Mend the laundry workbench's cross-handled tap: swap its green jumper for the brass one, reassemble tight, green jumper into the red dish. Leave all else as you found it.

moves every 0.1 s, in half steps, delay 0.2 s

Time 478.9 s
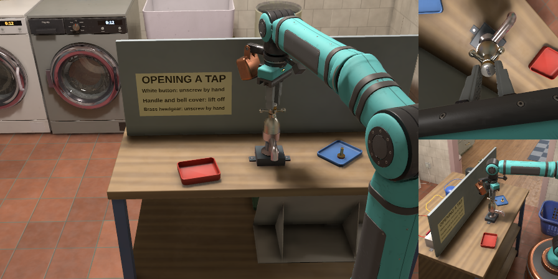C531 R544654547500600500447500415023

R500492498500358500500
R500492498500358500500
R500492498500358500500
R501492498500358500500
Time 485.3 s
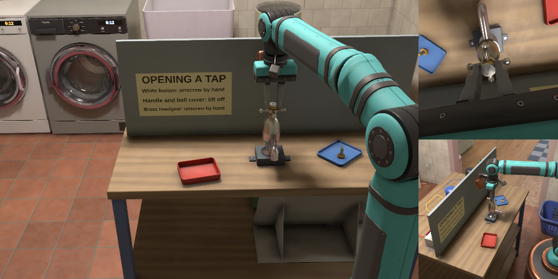C531 R544654547500600500401501483022

R500494496500358500500
R500494497500358500500
R500494497499358498500
R501494497497358499500
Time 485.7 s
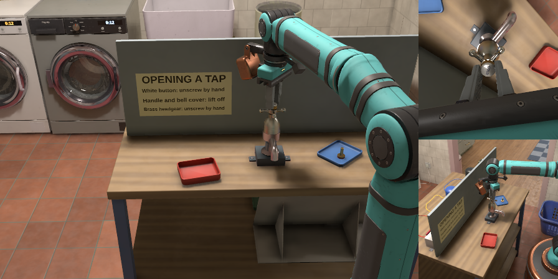C531 R544654547500600501446501416022

R501492498498358500500
R500492498500358500500
R500492498500358500500
R501492498500358500500
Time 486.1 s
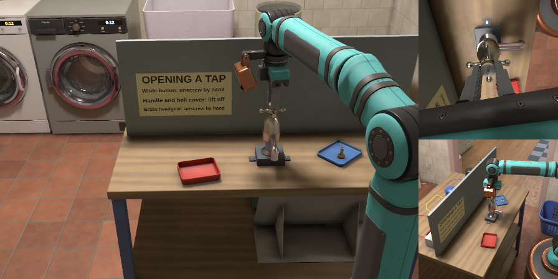C531 R544654546500600500516500401022

R499492497500358500500
R500492497500358500500
R501492497499366498500
R501492497499404498500
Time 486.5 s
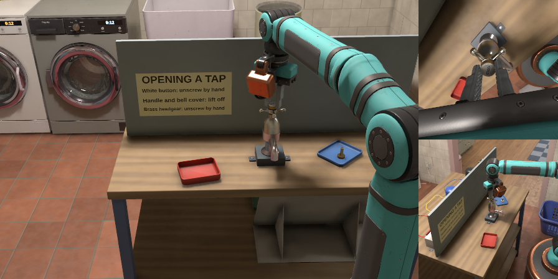C531 R544654546499600500584501446022

hold
R500492498
hold
R500492498500498500500
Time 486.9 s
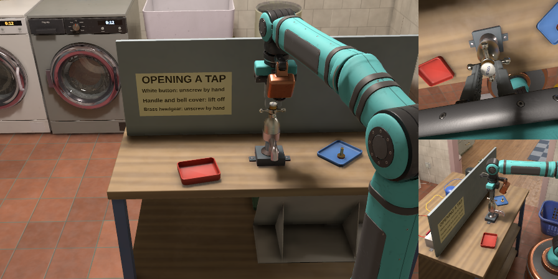C531 R544654546500600500600500505022

hold
hold
hold
R500498498
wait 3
R500494498500544500520
R500492498500588500500
